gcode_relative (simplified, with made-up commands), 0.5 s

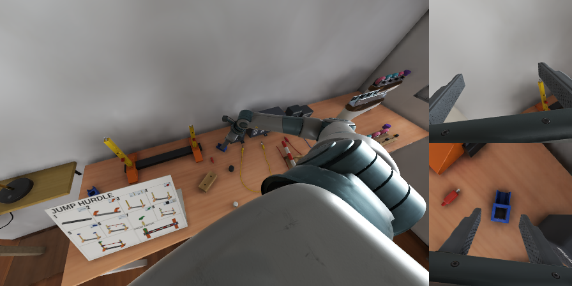R 517 -401 77, 31 14 -94, 41 -91 0, 66. L 454 492 617, 83 -54 -13, -55 -82 -16, 128. Base. Head -34 53. Camera 114 -42 783, 50 -34 -80, -56 -83 0

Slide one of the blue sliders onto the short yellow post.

T1 G91 G1 X3.7 Y0.7 Z-13.0 A-0.2 B-0.3 C-0.5 S66.3
T2 G91 G1 X0.1 Y0.2 Z-0.1
